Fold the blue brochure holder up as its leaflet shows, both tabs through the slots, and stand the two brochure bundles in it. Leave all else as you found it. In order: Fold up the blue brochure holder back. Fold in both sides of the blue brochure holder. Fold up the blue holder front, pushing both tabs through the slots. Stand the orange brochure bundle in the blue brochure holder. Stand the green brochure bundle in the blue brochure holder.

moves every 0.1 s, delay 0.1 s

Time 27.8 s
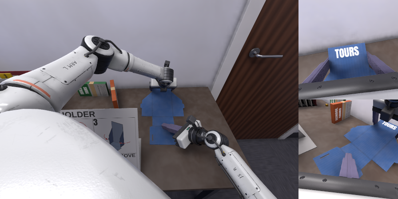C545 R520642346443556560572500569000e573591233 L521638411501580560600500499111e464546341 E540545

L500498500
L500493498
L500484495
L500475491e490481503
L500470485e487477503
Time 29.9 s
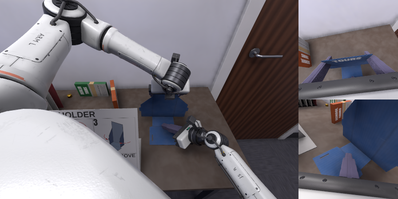C545 R520642346443556560572500569000e573591233 L520606364501579561600500499111e453524342 E540545

hold
hold
hold
hold
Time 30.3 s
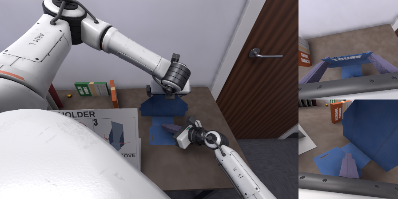C545 R520642346443556560572500569000e573591233 L520606364501580560600500499127e453524341 E540545

hold
L501503501498500500500
L501506503497500500500
L501511505496500500500
L500514507496500500500
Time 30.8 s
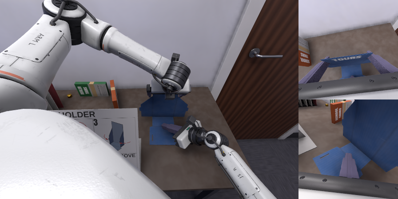C545 R520642346443556560572500569000e573591233 L521607365501581558600500499128e452524342 E540545

R502509498 L500516508497500500500
L500517510
L500516511501500500500
L500516510502500500500
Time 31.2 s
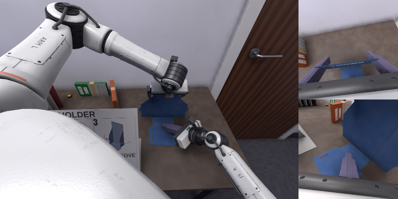C545 R520642346443556560572500569000e573591233 L521613368501583555600500499128e452527342 E540545

L500515511503500500500
L500514510501500500500
L500513509497500500500
L500513504493500500500
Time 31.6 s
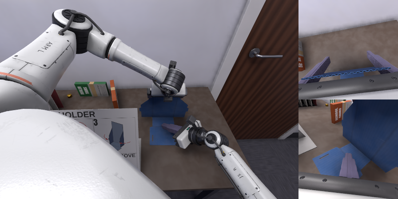C545 R520642346443556560572500569000e573591233 L521619372500582557600500499128e453531342 E540545

L500513497491500500500e498500500
L500516491490500500500
L500518487489500500500
L499520484487500500500
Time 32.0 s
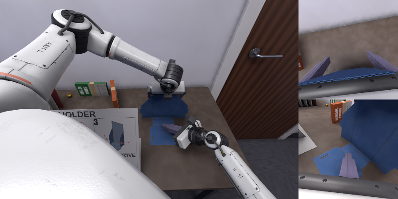C545 R520642346443556560572500569000e573592233 L521621373501588548600500499128e453531343 E540545

L499521482486500500500
L498519485487500500500
L499513488490500500500
L499509490491500501500
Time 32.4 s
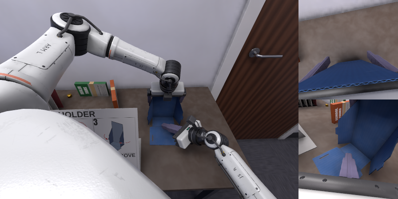C545 R520642346443555560572500569000e573591233 L521626367501595532600499499128e451532342 E540545

L499506492493500501500
L500503495496500500500
L500502498
hold
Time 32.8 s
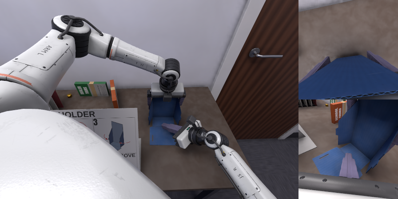C545 R520642346443556560572500569000e573591233 L521628363500597523600500499128e451534342 E540545

L500501500499500500490
L500501500499500500490
L500501500500500500490
hold
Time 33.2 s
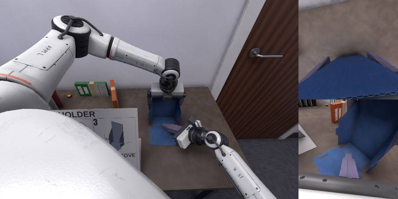C545 R520642346443556560572500569000e573591233 L521628363500598522600500499128e451534342 E540545

hold
L500501501500500500492
hold
hold
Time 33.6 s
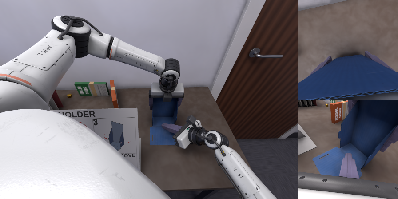C545 R520642346443556560572500569000e573591233 L521628363500597522600500499114e451534342 E540545

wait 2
R501504497 L500501501500500500496
R502499496 L500501501500500500509
R502490492499497499500
R502482488499493499500
